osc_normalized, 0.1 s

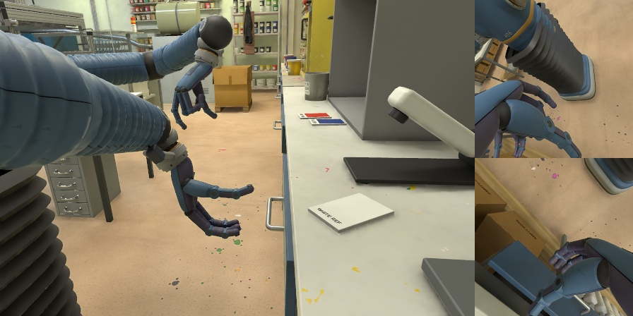R 681 42 816, 95 -1 -30, -30 0 -95, 80, tips 15 -6 142, 23 89 142, 6 89 142, -10 90 138. L 534 349 920, 14 8 -99, 76 62 16, 53, tips 15 6 141, 15 -89 142, 6 -35 80, -9 -31 70. Camera 748 -465 1111, -12 93 -35, 99 12 -3

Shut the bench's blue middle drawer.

done
